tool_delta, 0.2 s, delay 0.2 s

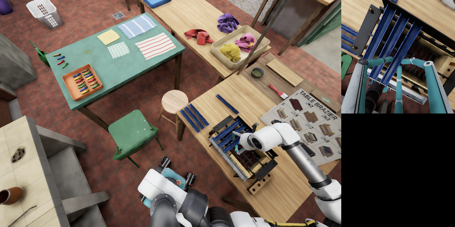R 382 826 180, 8 98 16, 58 9 -81, 23, tips 0 -23 199, 10 10 197, -11 11 197. Base. Camera 975, 0 91 41, 100 1 0

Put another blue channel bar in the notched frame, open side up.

R500500501500500500508t500496500i504502500m496502500 B500500500
